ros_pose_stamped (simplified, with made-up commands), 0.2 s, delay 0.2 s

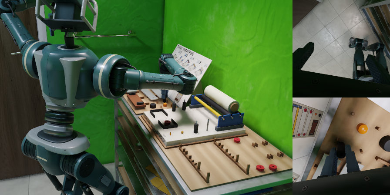R 496 -224 45, 0 1 -100, -100 0 0, 17. L 356 412 328, 0 0 -100, 0 -100 0, 110. Base. Camera -857 -905 640, 80 47 -37, 52 -86 3
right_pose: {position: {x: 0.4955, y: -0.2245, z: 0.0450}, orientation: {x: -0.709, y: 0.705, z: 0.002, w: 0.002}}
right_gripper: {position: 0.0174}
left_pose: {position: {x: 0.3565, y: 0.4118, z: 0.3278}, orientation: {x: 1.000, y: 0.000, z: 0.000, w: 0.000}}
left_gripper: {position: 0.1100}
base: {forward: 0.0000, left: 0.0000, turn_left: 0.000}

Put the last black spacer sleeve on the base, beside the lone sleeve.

right_pose: {position: {x: 0.4956, y: -0.2242, z: 0.0520}, orientation: {x: -0.708, y: 0.706, z: 0.000, w: 0.001}}
right_gripper: {position: 0.0076}
left_pose: {position: {x: 0.3564, y: 0.4120, z: 0.3278}, orientation: {x: 1.000, y: 0.000, z: 0.000, w: 0.000}}
base: {forward: -0.0001, left: -0.0002, turn_left: 0.000}
